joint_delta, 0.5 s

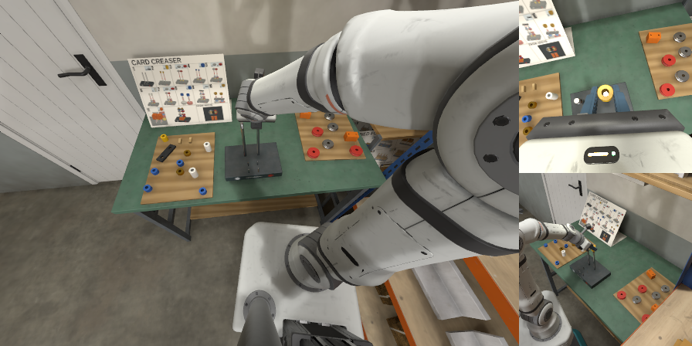R joints -37 -4 131 -51 28 -106, 466 205 236, 64 3 -77, 6 -100 1, 27. Torso joints 449. Base. Camera -8 156 646, 53 5 -85, 9 -100 0

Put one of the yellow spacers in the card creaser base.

R501593565173435856473 B500500500
